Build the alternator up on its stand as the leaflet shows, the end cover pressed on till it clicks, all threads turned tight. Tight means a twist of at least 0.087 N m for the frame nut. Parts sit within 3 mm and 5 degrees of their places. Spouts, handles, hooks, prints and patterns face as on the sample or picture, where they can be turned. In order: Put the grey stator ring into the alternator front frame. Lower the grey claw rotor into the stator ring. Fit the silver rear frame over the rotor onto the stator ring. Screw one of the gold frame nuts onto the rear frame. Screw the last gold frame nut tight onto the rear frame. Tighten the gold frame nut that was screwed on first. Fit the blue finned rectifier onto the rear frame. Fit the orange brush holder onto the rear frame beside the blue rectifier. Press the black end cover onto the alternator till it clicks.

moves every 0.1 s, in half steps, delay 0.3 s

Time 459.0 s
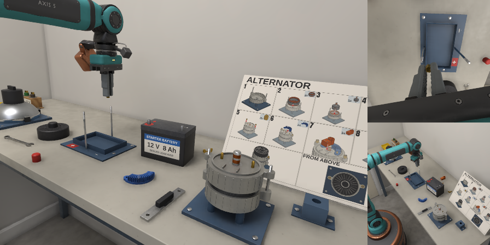C517 R441538436499600501474501403009

R600508400498486498500
R601508402498486498500
R599508402498486498500
R601510402498486498500
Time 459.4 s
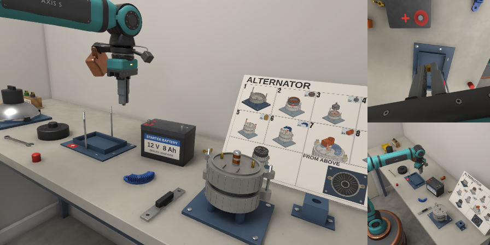C517 R459540419499600501483500401009

R600510400498486498500
R600508400498486498500
R599508402498486500500
R601508402498486500500
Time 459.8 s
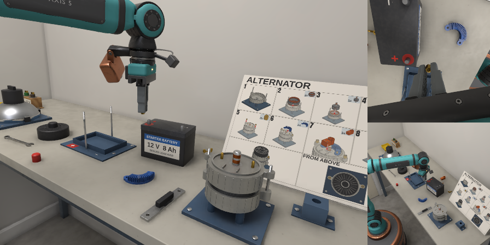C517 R476541402499600501492500400009

R601510402498486500500
R599510402498486498500
R594510405498486498500
R587508413498488498500
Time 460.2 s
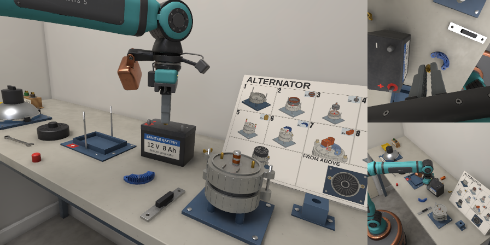C517 R494543385499600500501500400009

R569506430498490500500
R549504451
R528502473498496500500
hold
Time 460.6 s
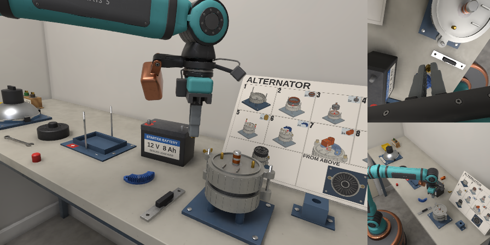C517 R510544369499600500509500400009

hold
hold
hold
hold
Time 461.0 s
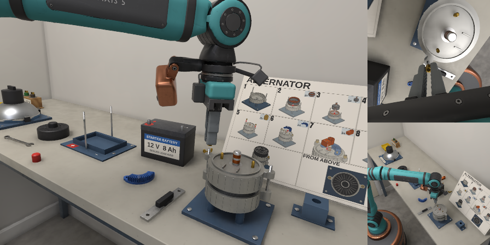C517 R516545364499600499511500401009

R496498501
R493498503
hold
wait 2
R498504500
